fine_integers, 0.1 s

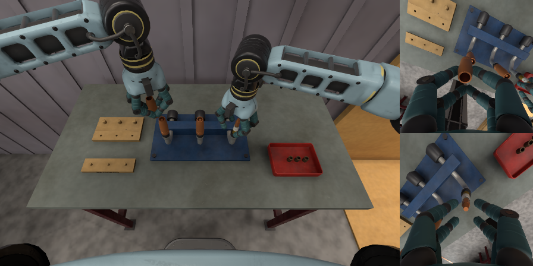R 443 -98 184, 0 0 -100, -67 -74 0, 26, tips 19 -21 131, 19 21 131, -19 21 131, -19 -21 131. L 439 117 263, 0 0 -100, 38 -92 0, 16, tips 19 14 130, 19 -17 131, -19 -5 127, -19 5 127. Base. Head 0 57. Camera 125 0 633, 55 0 -84, 0 -100 0
44313,-9804,18409,29271,-11349,4,2575,1855,-2106,13096,1857,2090,13062,-1857,2092,13129,-1857,-2129,13101,43895,11724,26342,30801,6141,26,1577,1910,1447,12988,1857,-1750,13076,-1857,-480,12673,-1857,462,12671,0,0,0,29,9898

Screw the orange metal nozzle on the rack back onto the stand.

43851,-10850,18453,31378,-1066,-2,2640,1855,-2180,13100,1857,2098,13057,-1857,2150,13114,-1857,-2142,13103,43828,11644,26393,30780,6129,-37,134,1889,-1441,11268,1857,2747,9775,-1857,2596,10204,-1857,-2566,10194,1,7,1,36,9896
